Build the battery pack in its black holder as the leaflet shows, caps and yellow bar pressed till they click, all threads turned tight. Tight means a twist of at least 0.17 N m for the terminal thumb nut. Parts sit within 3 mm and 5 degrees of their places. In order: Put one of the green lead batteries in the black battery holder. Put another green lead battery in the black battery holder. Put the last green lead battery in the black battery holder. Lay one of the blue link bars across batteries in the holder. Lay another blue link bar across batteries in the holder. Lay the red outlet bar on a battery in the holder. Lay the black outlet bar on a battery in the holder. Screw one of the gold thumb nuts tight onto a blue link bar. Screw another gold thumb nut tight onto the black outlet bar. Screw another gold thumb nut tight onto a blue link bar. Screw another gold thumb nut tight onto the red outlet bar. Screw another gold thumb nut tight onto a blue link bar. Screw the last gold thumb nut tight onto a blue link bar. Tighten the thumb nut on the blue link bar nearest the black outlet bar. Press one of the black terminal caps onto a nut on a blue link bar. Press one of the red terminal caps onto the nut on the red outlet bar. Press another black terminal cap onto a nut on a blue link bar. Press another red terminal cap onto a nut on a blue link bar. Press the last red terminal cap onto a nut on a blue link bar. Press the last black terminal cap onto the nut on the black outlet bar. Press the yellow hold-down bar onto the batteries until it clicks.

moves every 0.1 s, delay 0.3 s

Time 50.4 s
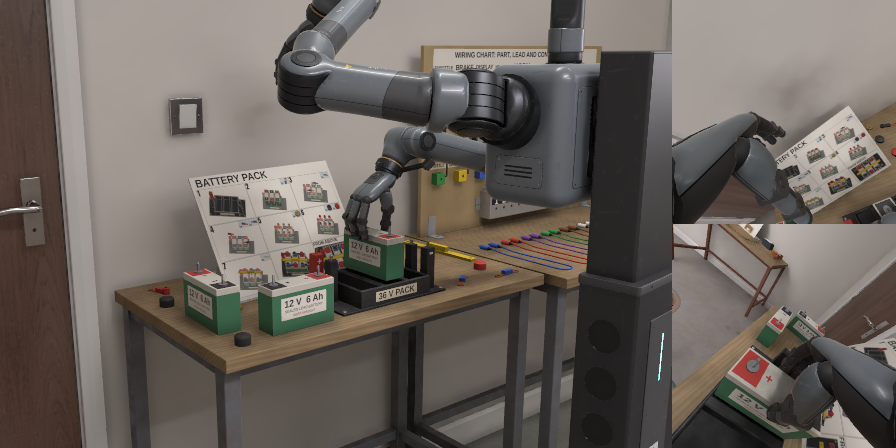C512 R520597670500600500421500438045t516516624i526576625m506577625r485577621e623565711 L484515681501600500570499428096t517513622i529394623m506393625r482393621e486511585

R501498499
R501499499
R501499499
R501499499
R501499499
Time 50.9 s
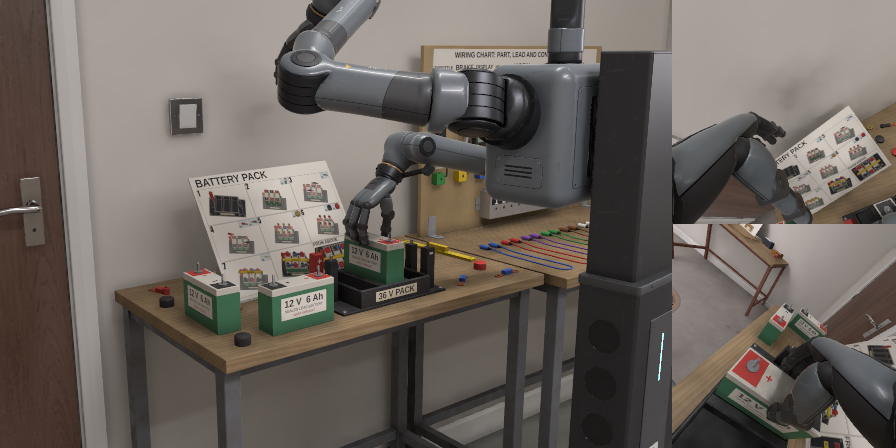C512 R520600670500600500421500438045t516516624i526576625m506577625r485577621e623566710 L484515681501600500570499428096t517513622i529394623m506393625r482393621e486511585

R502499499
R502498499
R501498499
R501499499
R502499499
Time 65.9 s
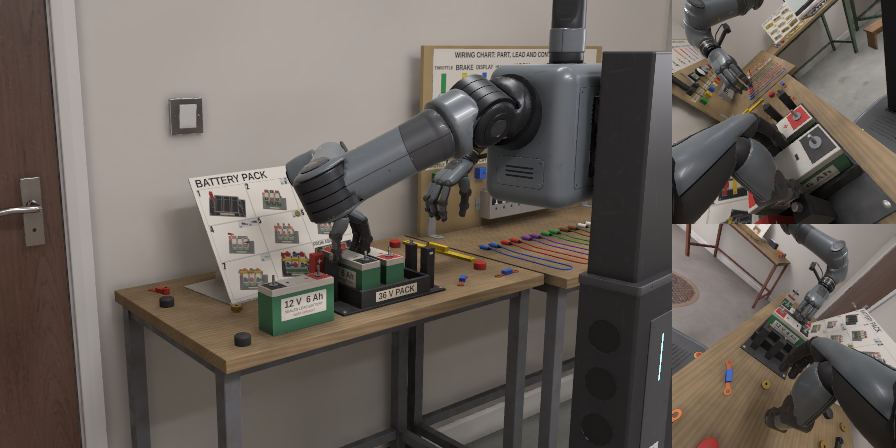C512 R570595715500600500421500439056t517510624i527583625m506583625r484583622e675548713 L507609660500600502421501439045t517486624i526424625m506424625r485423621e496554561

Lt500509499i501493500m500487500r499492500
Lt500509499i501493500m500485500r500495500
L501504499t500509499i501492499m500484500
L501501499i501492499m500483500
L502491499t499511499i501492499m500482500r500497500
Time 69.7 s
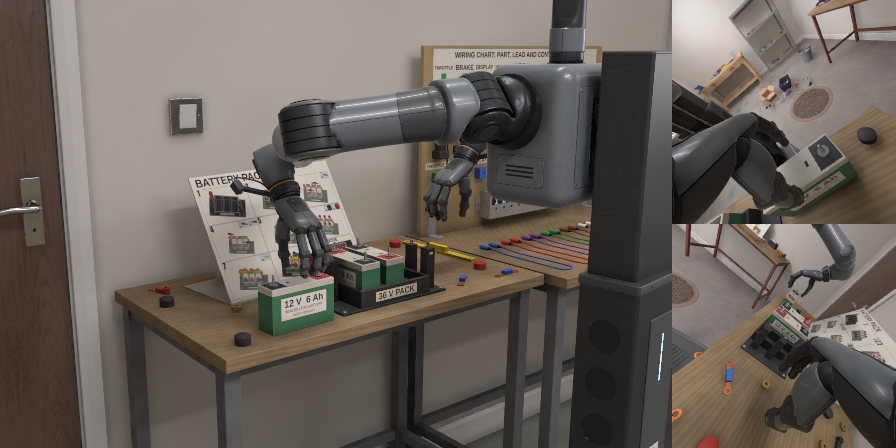C512 R570596715500600500421500439056t517510624i527583625m506583625r484583622e675548713 L479604619500600500437500578063t516493624i527414625m506414625r484413621e488530561

L500506500
hold
hold
hold
Lt500494500i500504500m500506500r500505500
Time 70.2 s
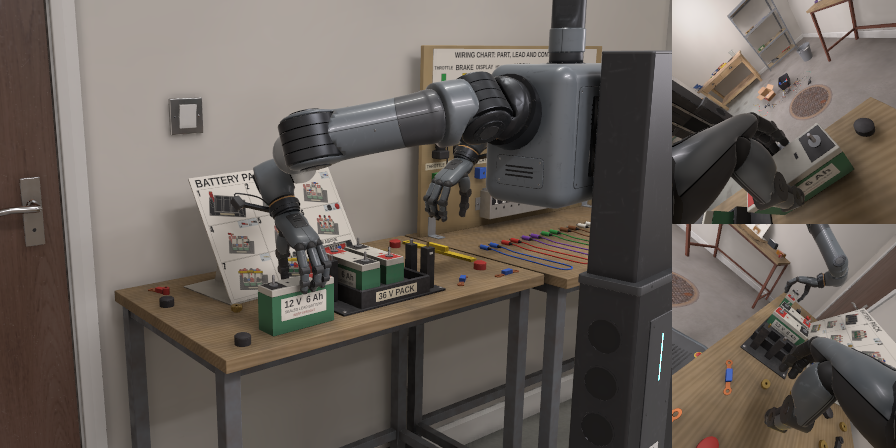C512 R570596715500600500421500439056t517510624i527583625m506583625r484583622e675548713 L479611619500600500437500578064t516493624i527413625m506413625r484413621e489534562

L500501500t500488500i499510500m500511500r501511500
Lt500488500i499510500m500512500r501512500
Lt500489500i499511500m500512500r501512500
L500499500t501495499i500503499m500502499r500501500
Lt502478496i499510498m500505498r500503499
Lt504463490i499518496m500509497r500506498
L500499500500499500500t504459487i498521495m500512496
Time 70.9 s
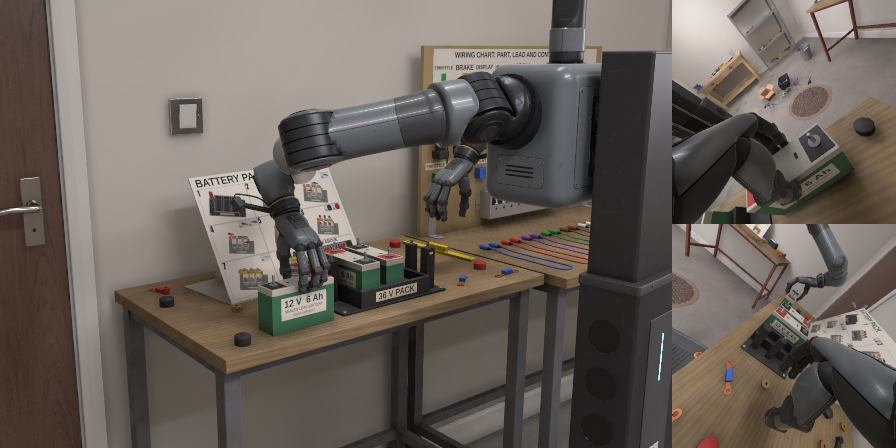C512 R570596715500600500421500439056t517510624i527583625m506583625r484583622e675548713 L479611619500600500438500578047t516486624i526422625m506422625r485423622e489534562

Lt504458486i498524494m500515496r500506499
hold
hold
Lt505459486
hold
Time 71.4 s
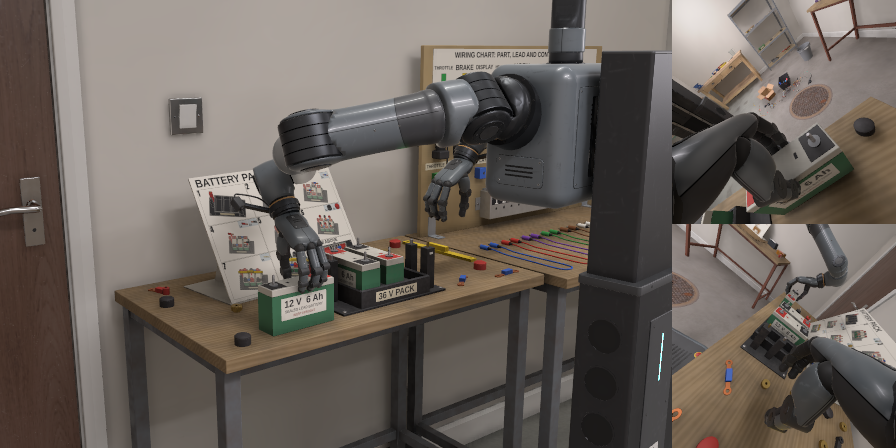C512 R570596715500600500421500439056t517510624i527583625m506583625r484583622e675548713 L479611619500600500437500578045t516484624i526423625m506422625r485422621e489534562

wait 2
L500498500
L500496500
L500493500
L500488500
L501481500
L501470500500498501500
L502456500500496501500
L503447501500491500500
L505445503500487500500
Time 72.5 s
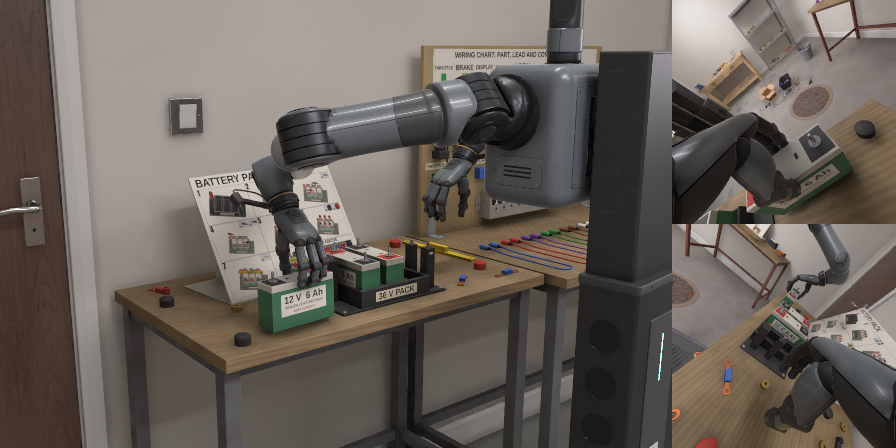C512 R570596716500600500421500439056t517510624i527583625m506583625r484583622e675548713 L479608619501600500437501577045t516484624i526423625m506422625r485422621e489533562

L510446509500484500500e500478497
L516449517500482500500e499482502
L525458526500481500500e498488508
L531468532500480500500e497493512
L534479536501479500500e496499514
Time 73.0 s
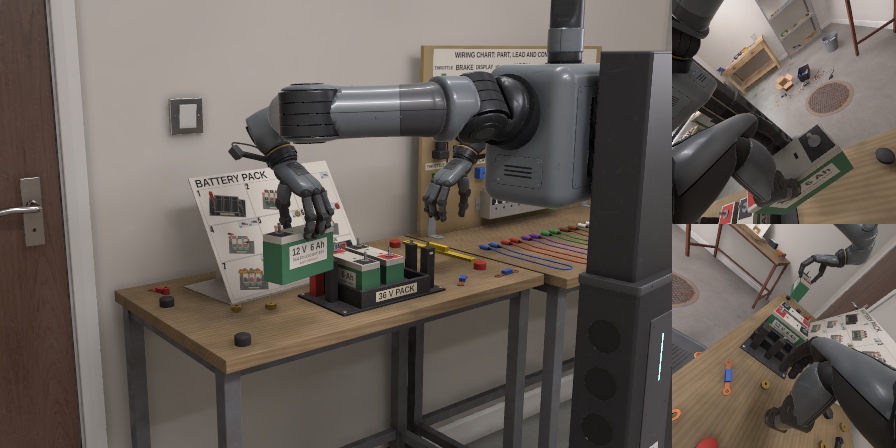C512 R570596715500600500421500439056t517510624i527583625m506583625r484583622e675548713 L482583622500600500421500561045t516484624i526423625m506423625r485422621e489522558

L535487539501478500500e496502516
L536491539501477499500e496503516
L537492538501477499500e497502515
L537491539501477500500e497503515
L537492539501477500500e497503515
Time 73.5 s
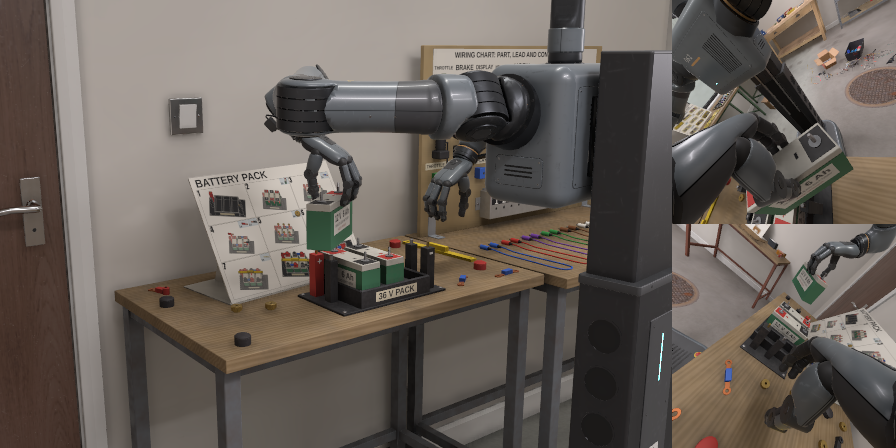C512 R570596716500600500421500439056t517510624i527583625m506583625r484583622e675548713 L498573641499600499403499525045t516484624i526423625m506423625r485422621e487520564

L537492539502478500500e498500517
L536493539502478500500e499501519
L536497539502478500500e500504522
L534504538502479500500e500504522
L530517532502481500500e501509519
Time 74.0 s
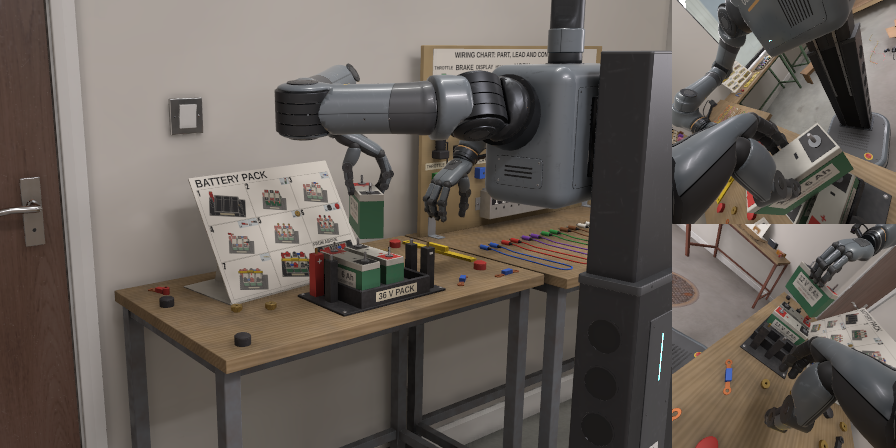C512 R570596716500600500421500439056t517510624i527583625m506583625r484583622e675548713 L517572662499600499402499483045t516484624i526423625m506423625r485422621e486522574

L524528526502482500500e502514515
L516535516502485499500e502515507
L509535508502488500500e502516502
L504529503502492500500e502514500
L502520501502495500500e501508498
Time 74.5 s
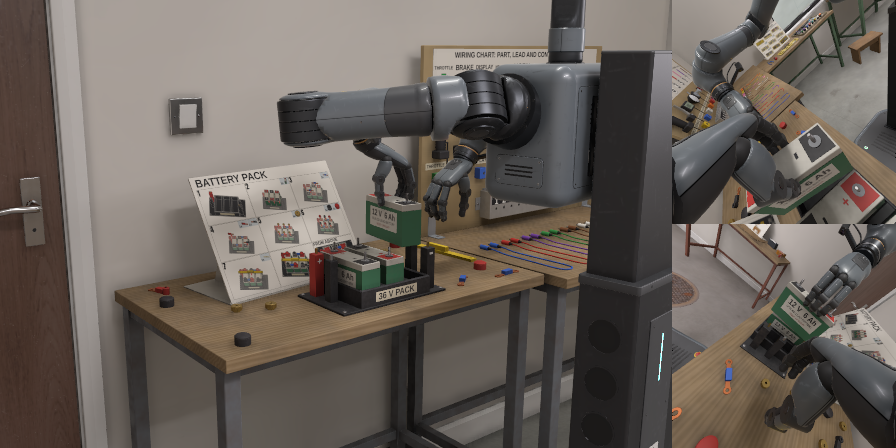C512 R570596716500600500421500439056t517510624i527583625m506583625r484583622e675547713 L532583680500600498414499448045t516484624i526423625m506423625r485422621e486527585

L501508500e501504500
Le500501499
hold
hold
hold
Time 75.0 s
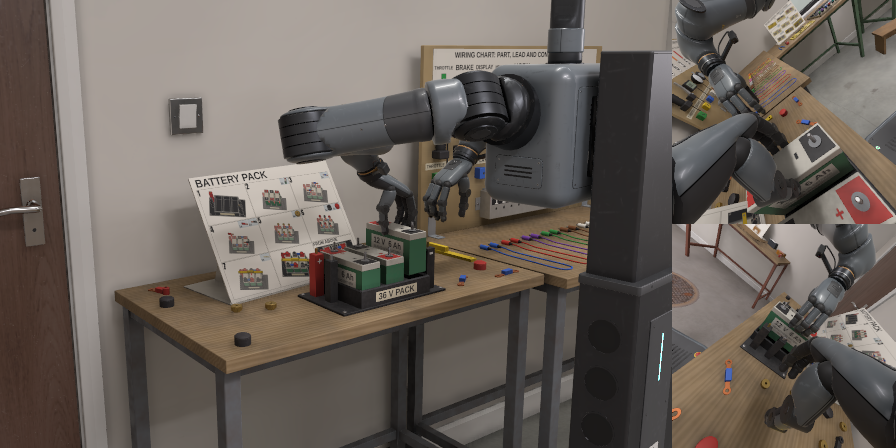C512 R570596716500600500421500439056t517510624i527583625m506583625r484583622e675548713 L533598681500600499421499439045t516484624i526423625m506423625r485422621e487534585

hold
L502493499
hold
hold
hold
hold
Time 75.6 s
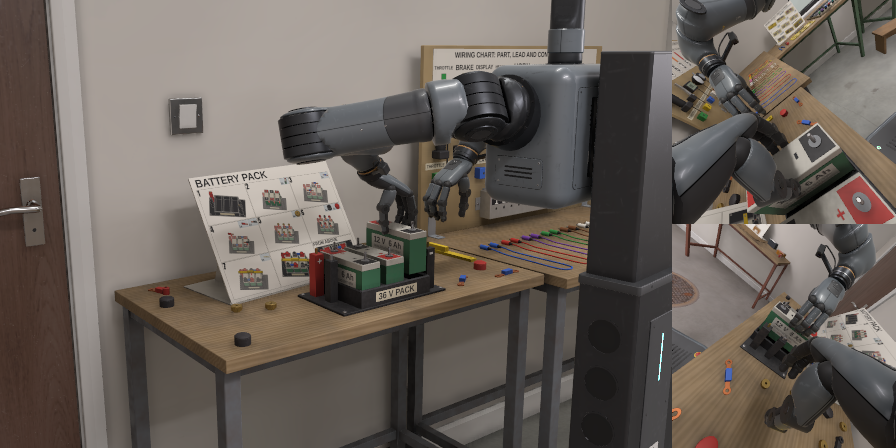C512 R570596716500600500421500439056t517510624i527583625m506583625r484583622e675548713 L533598681500600499421500439045t516484624i526423625m506423625r485422621e487534585

L500495498
L500497497
L501498498
L501499499
L501499499
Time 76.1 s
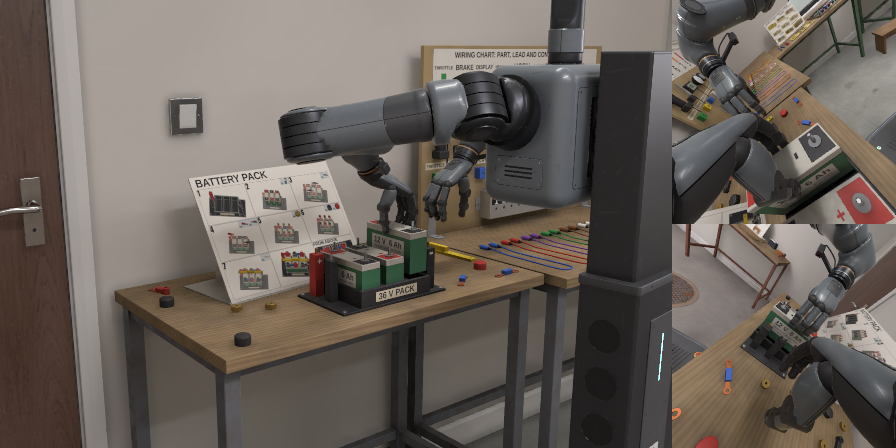C512 R570596716500600500421500439056t517510624i527583625m506583625r484583622e675548713 L533598681500600500421500439045t516484624i526423625m506423625r485422621e487534585

L501499499
L501498499
L501498499
L502499499
L501501498
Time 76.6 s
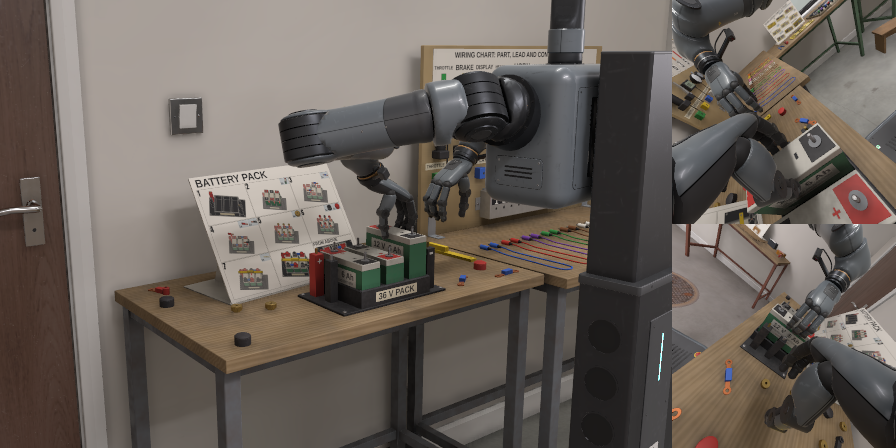C512 R570596716500600500421500439056t517510624i527583625m506583625r484583622e675548713 L533600680500600499421500439045t516484624i526423625m506423625r485422621e487536585

L502502497500501500500
L503503496e500499500
L501499499e500499501
L501498499e500499501
L501499499e500500500
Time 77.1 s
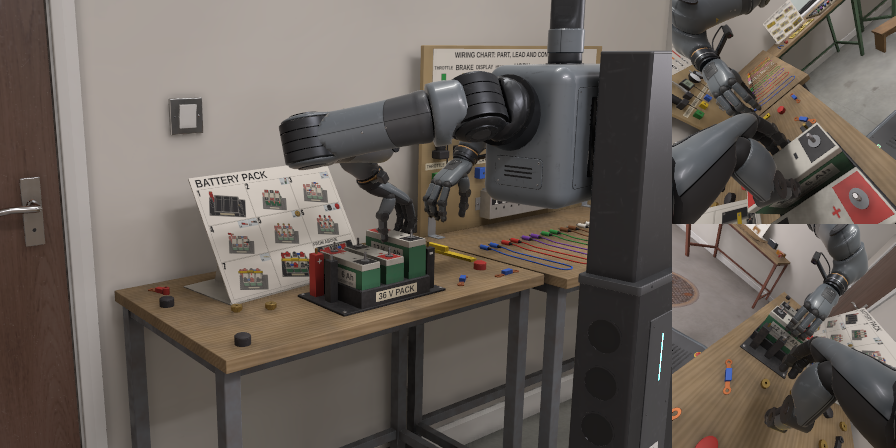C512 R570596716500600500421500439056t517510624i527583625m506583625r484583622e675548713 L533603681500600499420500440045t516484624i526423625m506423625r485423621e488537585

L501499499e500500500
L501499499e500500500
L501498499e500499501
L501498499
L501499499
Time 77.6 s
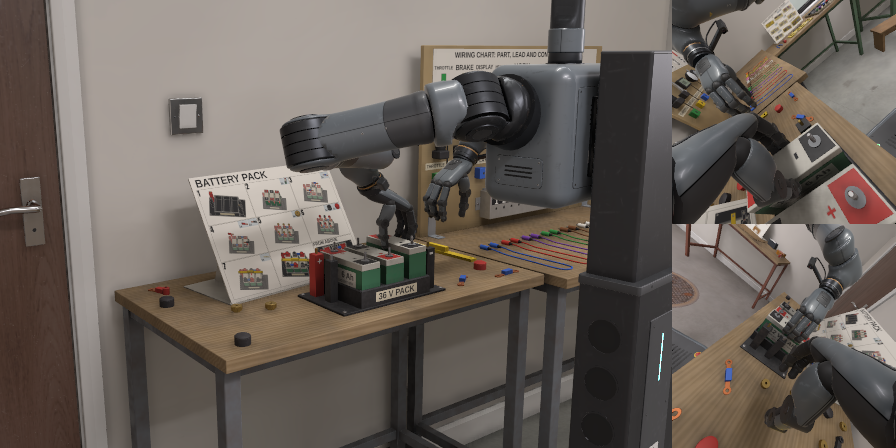C512 R570596716500600500421500439056t517510624i527583625m506583625r484583622e675548713 L533606681500600500420500440045t516484624i526423625m506423625r485423621e488538586

L501499498
L501501498
L502503499
L502503499
L501494500499500500500
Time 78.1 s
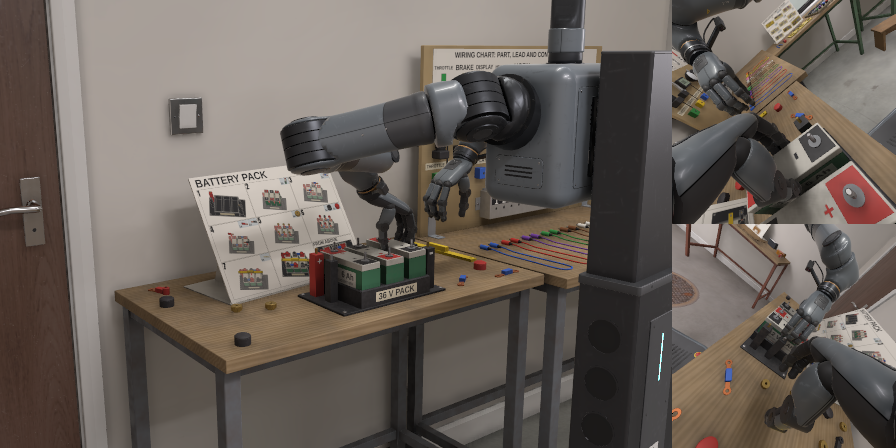C512 R570596716500600500421500439056t517510624i527583625m506583625r484583622e675548713 L533608681500600501420501440045t516484624i526423625m506423625r485423621e488539585

hold
hold
hold
hold
hold
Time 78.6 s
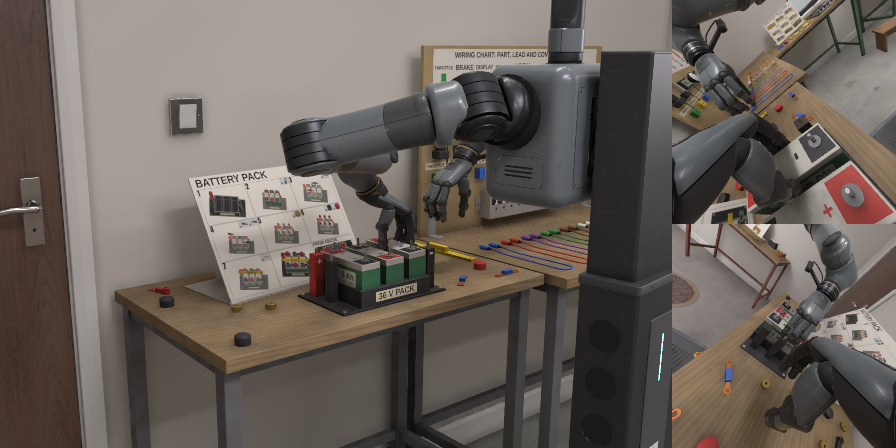C512 R570596716500600500421500439056t517510624i527583625m506583625r484583622e675548713 L533608681501600501420502440044t516484624i526423625m506423625r485423621e488539585

L502495499499500502500
L502497499
L502499499
L502501499
L502502499
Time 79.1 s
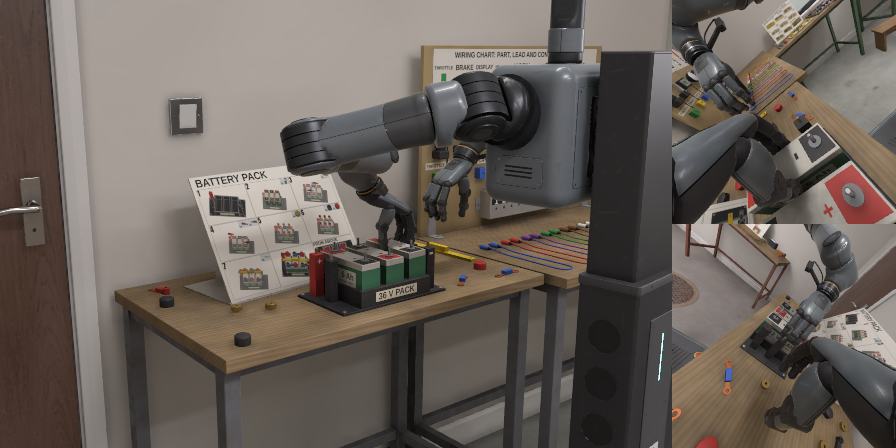C512 R570596716500600500421500439056t517510624i527583625m506583625r484583622e675548713 L533608681500600501420501440044t516484624i526423625m506423625r485423621e488539585

L501494500499500500500
hold
hold
hold
hold
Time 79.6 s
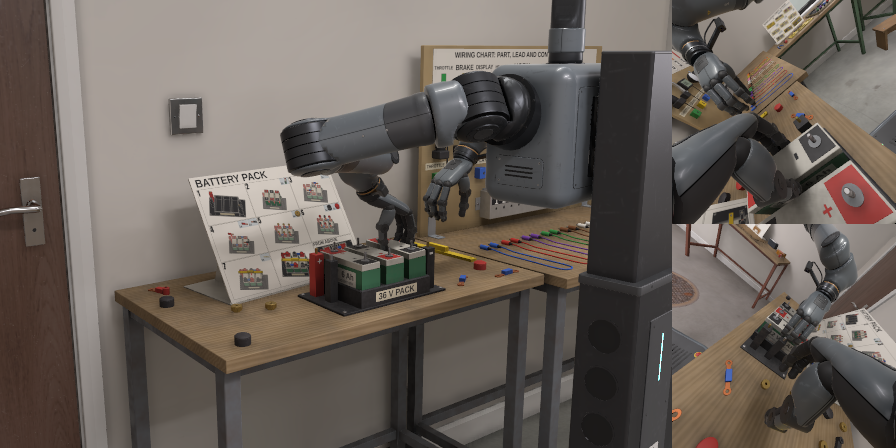C512 R570596715500600500421500439056t517510624i527583625m506583625r484583622e675548713 L533608680501600502420502439044t516484624i526423625m506423625r485423621e488539585

hold
Ri500501500
Rt500496500i500505501m500502500r500497499
Rt500489501i501510501m500509501r502482492
Rt500481500i502518500m500518501r503465476
Rt500481498i502517498m500520500r502462454
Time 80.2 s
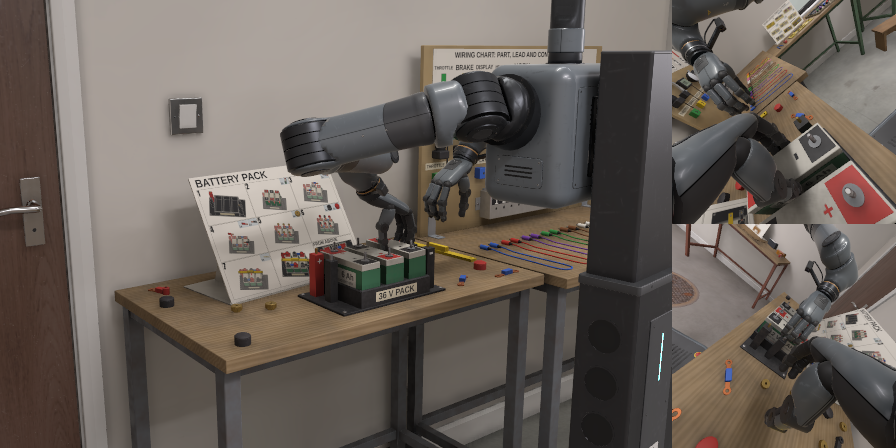C512 R570596716500600500421500439056t517510624i527583625m506583625r484583621e675548713 L533608681501600501420501440045t516484624i526424625m506423625r485423621e488539585

Ri501511498m500515499r501477455
Ri500504499
Ri500503499r500500491
Rr500500497
R505501499500497500500t500503501i500496501m500496500r500500499 L502500499499500501500t502471493i499516497m500509498r500504499
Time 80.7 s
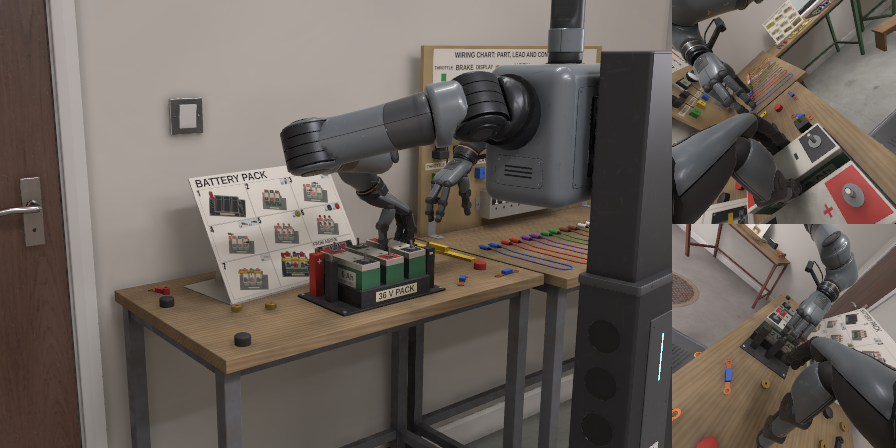C512 R570596716500600500421500439096t517488622i529604624m506606625r487540572e675548713 L533608681501600501420501440045t516484624i526424625m506423625r485423621e488539585

R515506497500487500500t500509502i499490501m500491500 Lt500493500i500504500m500502500r500501500
R523512496500477500500t500511502i499489501m500489500 Lt500501500i500499500m500499500r500499500
R527514496500471500500t500511501i499489500m500489500 Lt500501500i500498500m500498500r500498500
R527514496500467500500t500511500i499490500m500489500 Lt500501500i500498500m500496500r500497500
R526513496500465500500t500509500i499490500m500488500 Lt500501500i500497500m500495500r500497500
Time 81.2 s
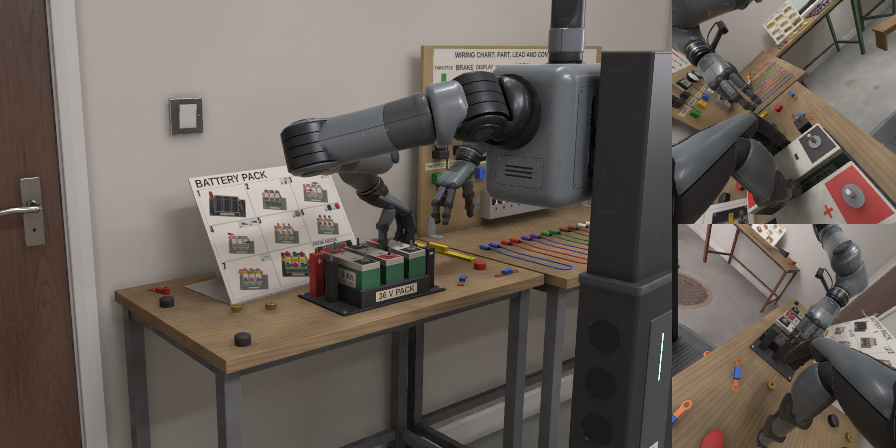C512 R574598715500600500430500429089t517493624i528597625m506601625r487540567e675548712 L533608681501600502420501439046t516486624i526423625m506424625r485423621e488540585

R524512496500464500500t500509500i499490500m500488500 L500501498t500507499i501494500m500491500r499494500
R523512496500465499500t500510500i499490500m500488500 Lt501507499i501492500m500489500
R524512496500465499500t500509500i499489500m500488500 L501501498t501507499i501491499m500488499r500498500
R525513496500465499500t500509500i499489500m500488500 Li501491500m500488500
R525514496500465499500t500509500i499494500m500494500 L502498498i501491499m500488500
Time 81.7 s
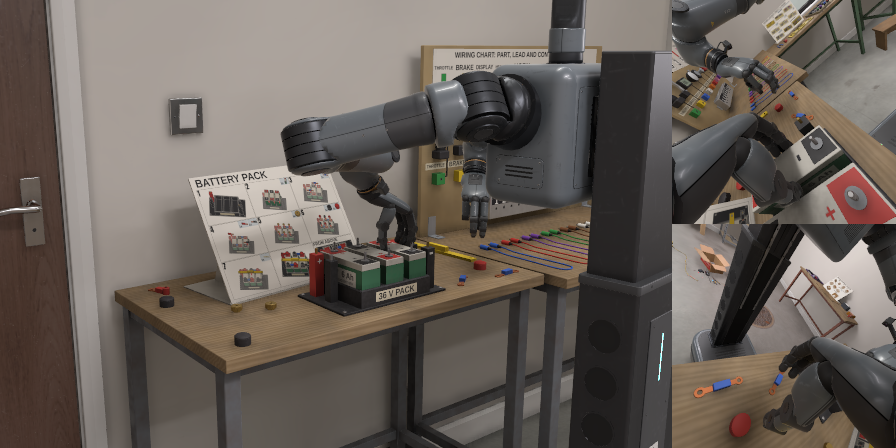C512 R588605713499600500486500401057t517508624i527581625m506582625r487540567e673549713 L533608681500600501421501439049t517487624i527420625m506421624r484417621e488539585

R526516496500465500500t500509500i500496500m500496500e498491505 L502488498t500507500i501491500
R525518496500468500500t500506499i500495499m500495499r500500499e500488505 L498479496499499500500i501492499
R519519497501477499500t500501500i500498500m500499500r500500499 L486475490499494500500t499500500i500501500m500501500
R511518497501487499500t500502500r500500501 L472477481499488500500t500497501i499506501m500507501
R505510498500495500500m500501500r500500501 L460486473500481500500t500496501i499507501m500509501
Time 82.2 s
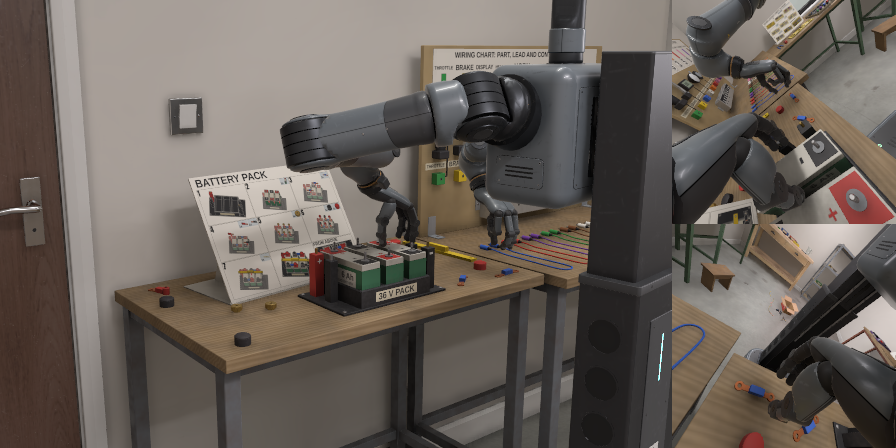C512 R602614711499600500550500413031t517522624i526570625m506570625r487540567e671548715 L533603680500600501420501439067t517493623i527410624m506408624r484417621e488538585

R501502499500499500500 L452494468500476500500
L450497467500474500500e507475451
L451498467500472500500
L452499468500470500500
L452500468500470500500
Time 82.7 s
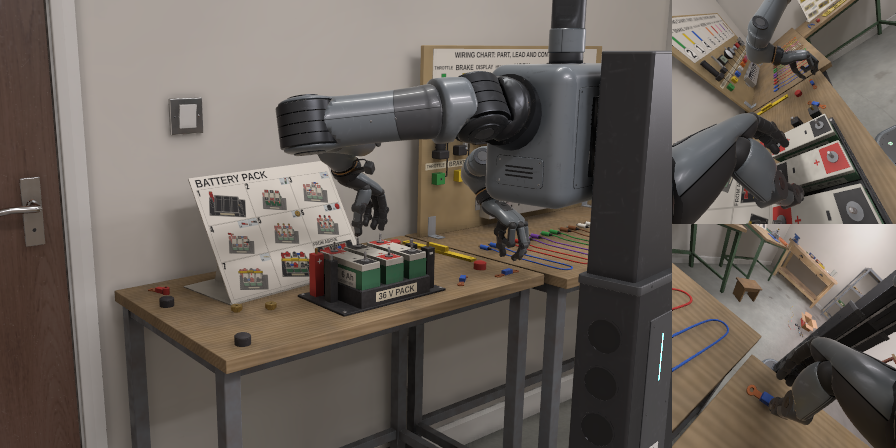C512 R606619710500600500564500423027t517525624i525568625m506568625r487540567e671548714 L514595667500600500444500417057t517490624i527416625m506416625r484417621e487528566

L450499468500470500500
L451499468500471500500
L453499469500473500500
L457499472500477500500
L463500476500482500500
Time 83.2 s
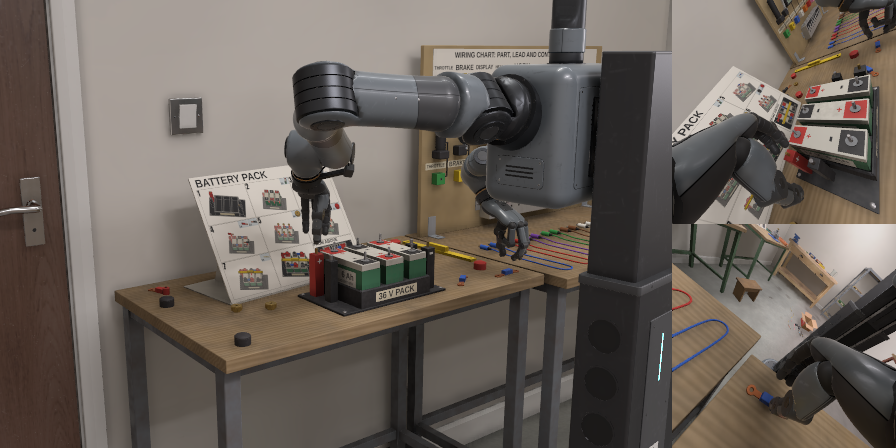C512 R606619710500600500564500423027t517525624i525568625m506568625r487540567e671548714 L487594649500600500498500400057t517490624i527417625m506417625r484417621e495515544

L469503480500486500500
L475505484499490500500
L483506489499493500500
L492504494
hold
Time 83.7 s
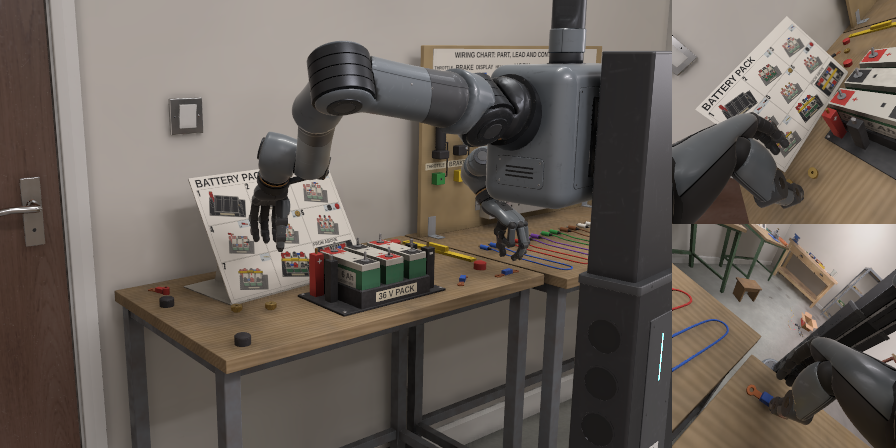C512 R606619710500600500564500423027t517525624i525568625m506568625r487540567e671548714 L466594636500600500534500406056t517490624i527417625m506417625r484417621e501509536

L500499500500500501500
hold
hold
hold
hold
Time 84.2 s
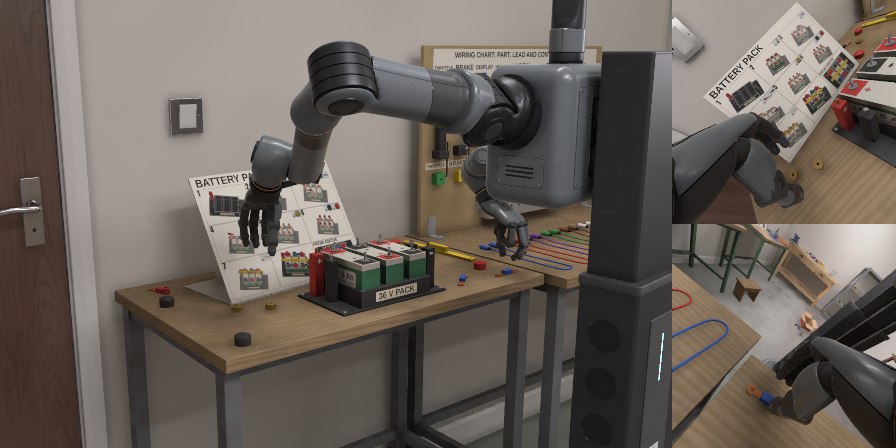C512 R606619710500600500564500423027t517525624i525568625m506568625r487540567e671548714 L463596633500600500538500408056t517490624i527417625m506417625r484417621e501509536

R499501501 L499501501
hold
hold
hold
R499507500500499500500
R497514500
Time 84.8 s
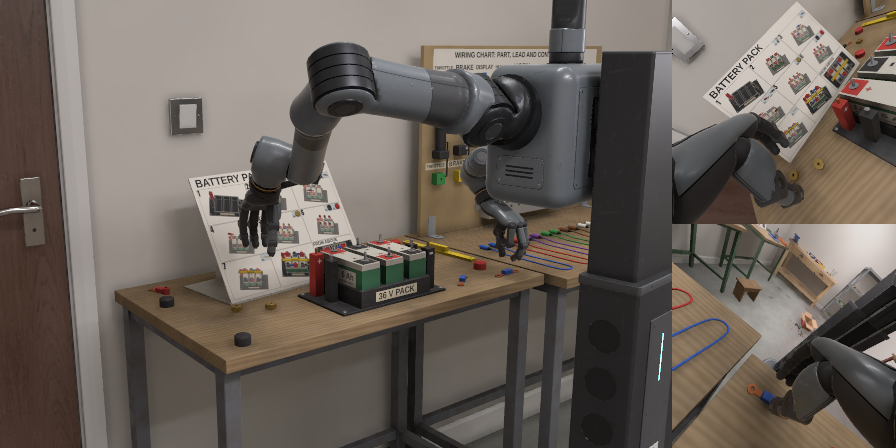C512 R606620710500600500564500423027t517525624i525568625m506568625r487540567e671549715 L463596634500600500538500407056t517490624i527417625m506417625r484417621e501509536

R497517500
R499517500
R500515500
R500511500
R501505500
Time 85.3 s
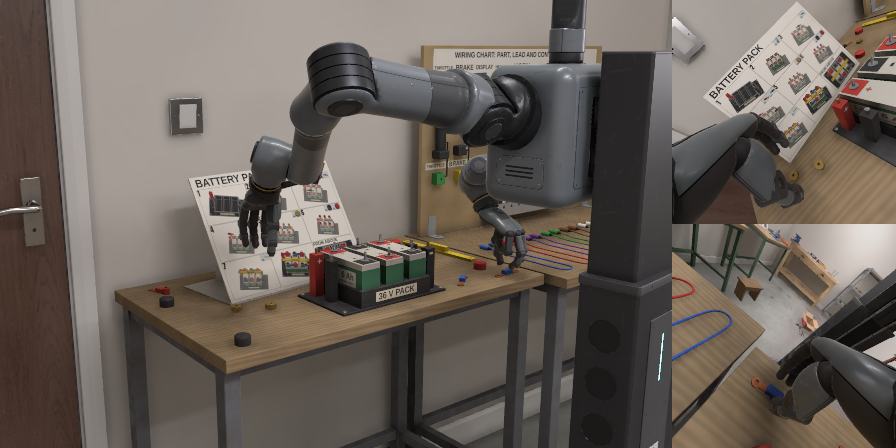C512 R605626710500600500564500424027t517525624i525568625m506568625r487540567e669552714 L463596634500600500538500408056t517490624i527417625m506417625r484417621e501509536

hold
hold
Rt500504500i500496500m500497500
Rt500506500i499493500m500495500
Rm500495500
Rt500507499i499493499m500495500
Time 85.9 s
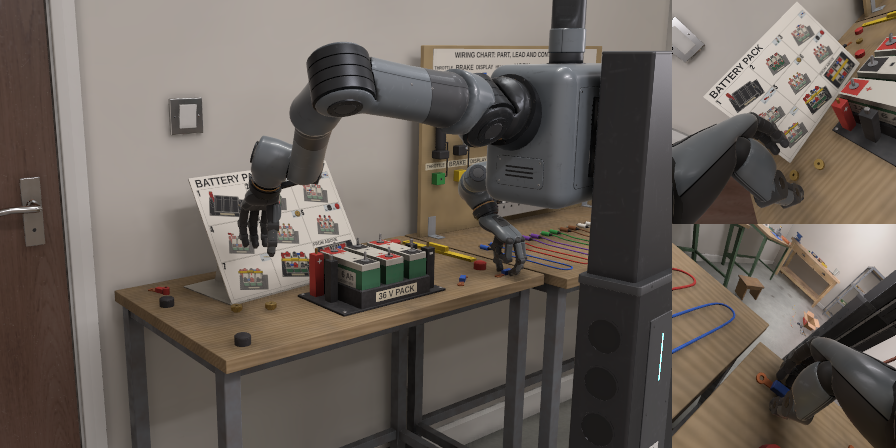C512 R605629711500600500565500424026t517525624i525568625m506568625r487540567e668554713 L463596633500600500538500408056t517490624i527417625m506417625r484417621e501509536

Rt500507499i499493499m500495500
Rt500507500i499494500m500495500
Rt500501500i500499500m500495500
Rt501503499i500499499m500499499
Rt501511497i500495498m500497498r500500498
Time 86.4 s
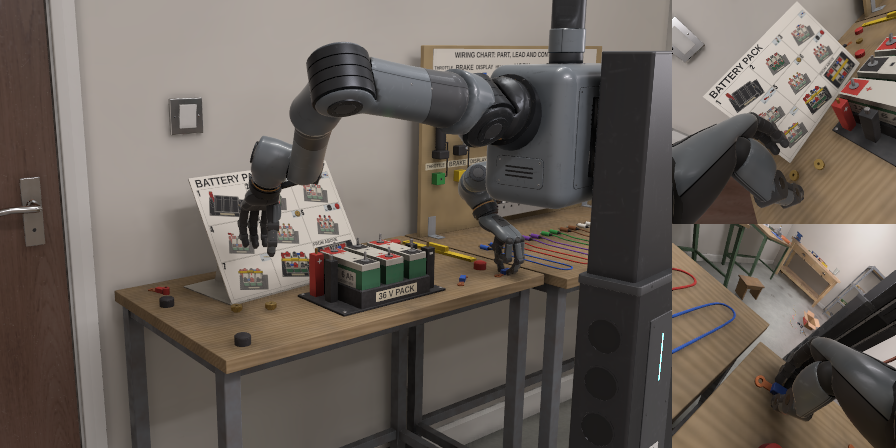C512 R605629711500600500565501424013t516530624i525559625m506561625r487540567e668554713 L463596634500600500538500408056t517490624i527417625m506417625r484417621e501509536

Rt502518494i499492497m500494497r500500497
R500499500t502522492i499490496m500492496
R500489499i499490496r500500497
R496478500i499489496m500491496r500500497
R480473500t503519494r500500497e486487512
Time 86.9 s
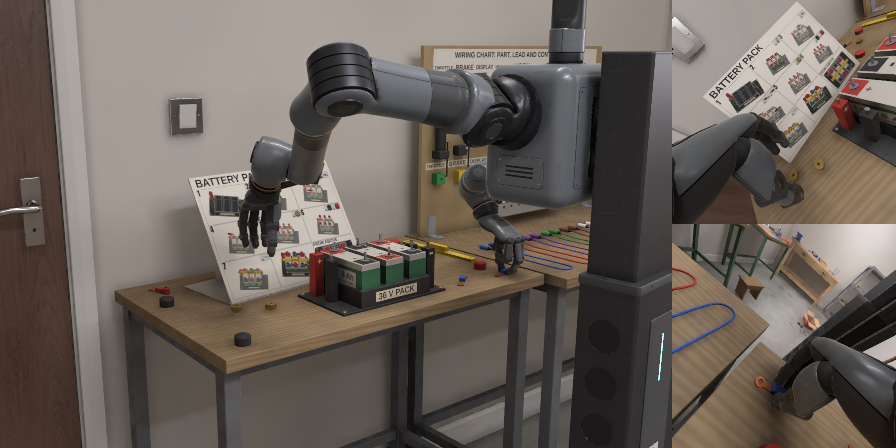C512 R605629711500600500565501424010t516532624i524557625m506559624r487540565e668554713 L463596634500600500538500407056t517490624i527417625m506417625r484417621e501509536

R463473500r500500497e469487518
R451476501e458488519
R446478501499501500500r500500497e452491516
R444479500e449491512
R445480497500501501500e449491508
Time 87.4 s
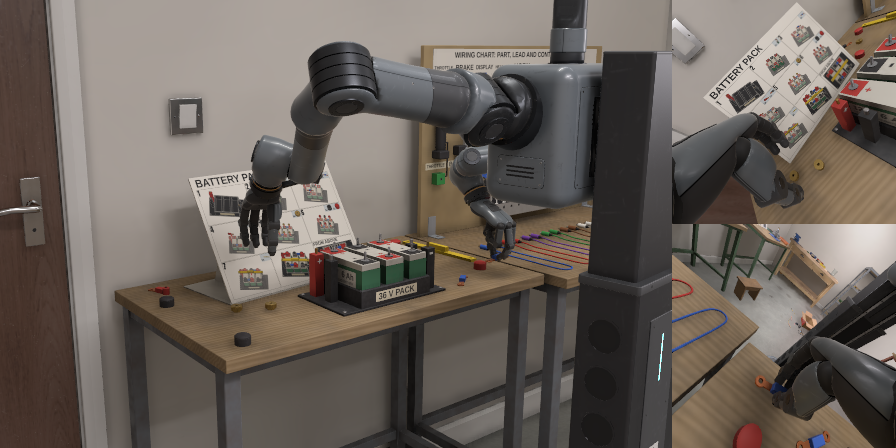C512 R597618710500600500565500424009t516533623i524557625m506559624r487540561e662549718 L463596634499600500538500407056t517490624i527417625m506417625r484417621e501509536

R446480494r500501499e449487505
R446480490500501500500e449489500
R446479486500502500500e450489496
R447480482r500501499e451487492
R450480478500501501500e454487489
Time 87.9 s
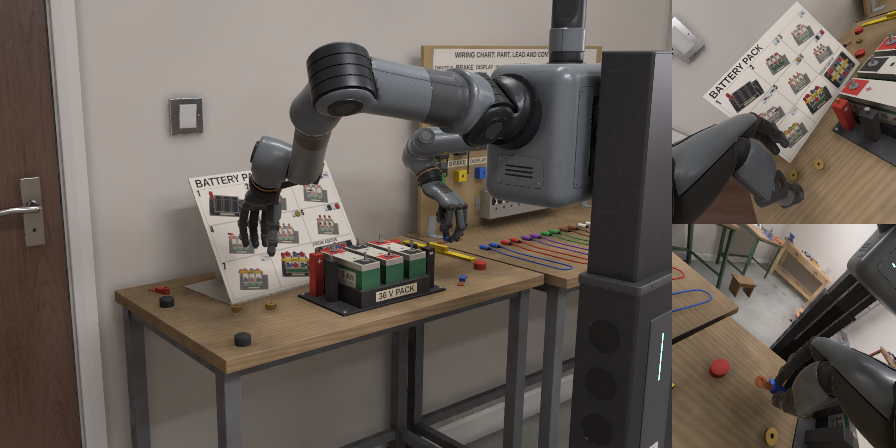C512 R567607709500600500564500423009t516533624i524557625m506559624r487541558e634543724 L463596634500600500538500408056t517490624i527417625m506417625r484417621e501509536

R452480474
R455482473
R457485474500501501500
R462492478
R469500482
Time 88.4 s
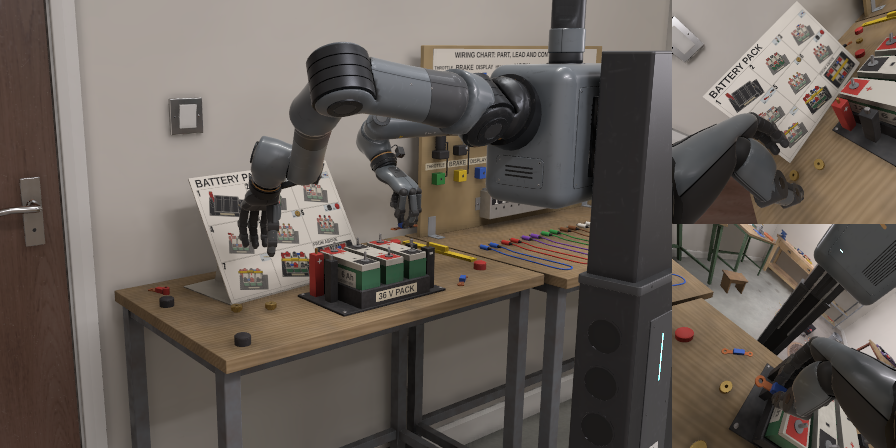C512 R538596698501600500562500421009t516533624i524557625m506558624r487542557e606537718 L463596634500600500538500408056t517490624i527417625m506417625r484417621e501509536

R480509488
R491515495
R498512499
hold
hold
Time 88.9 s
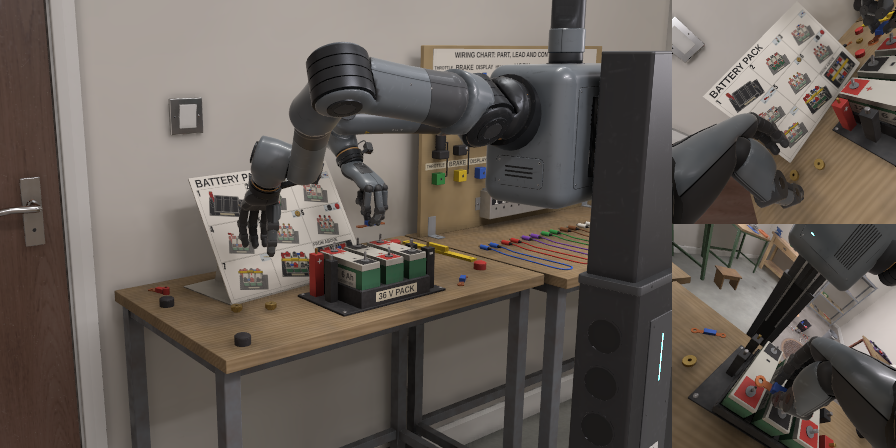C512 R519593687501600500561500421009t516533624i524557625m506558624r487542557e588537706 L463596633500600500538500408056t517490624i527417625m506417625r484417621e501509536

hold
Re500496501
R501501501500502500500
R501501502500503500500
R501501501500504500500
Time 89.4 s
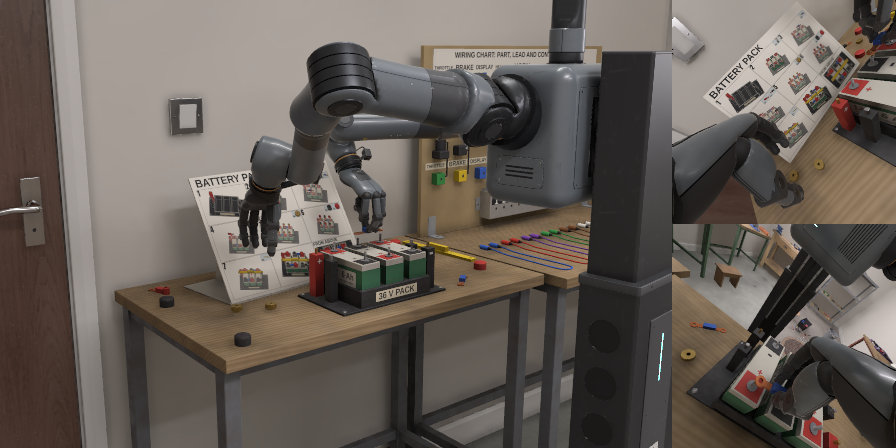C512 R519596687500600500561500421009t517533624i524557625m506558624r487542557e588538705 L463596634500600500538500407056t517490624i527417625m506417625r484417621e501509536

R500501501500504500500
R501503500
R501504500
R500504500
R500505500
